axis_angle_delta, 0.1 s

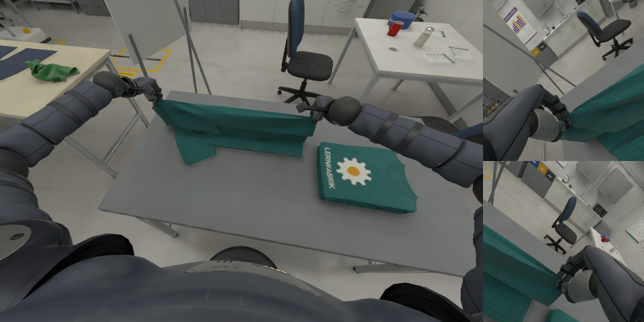R 647 -186 1009, 24 0 -97, 97 -2 24, 1, tips 16 42 123, 20 59 126, 4 57 125, -12 51 122, -27 53 109. L 661 437 1008, 23 0 -97, -97 2 -23, 1, tips 16 -42 123, 20 -58 125, 4 -58 126, -13 -52 122, -28 -54 109. Base. Head 8 57. Camera 119 11 1480, 53 8 -84, 15 -99 0

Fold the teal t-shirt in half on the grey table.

right position: -1.3 -0.1 -1.2; rotation: 0.15 -0.99 0.01 1.1; gripper: 0.0; thumb: 0.3 2.7 -1.4; index: 0.0 -2.0 -0.8; middle: 0.0 -0.9 -0.4; ring: 0.0 0.0 0.0; little: 0.0 0.0 0.0
left position: -1.3 0.0 -1.2; rotation: 0.12 -0.99 0.04 1.2; gripper: 0.0; thumb: 0.3 -2.6 -1.3; index: 0.0 1.7 -0.7; middle: 0.1 0.9 -0.4; ring: 0.0 0.0 0.0
base: 0.0 0.0 0.0
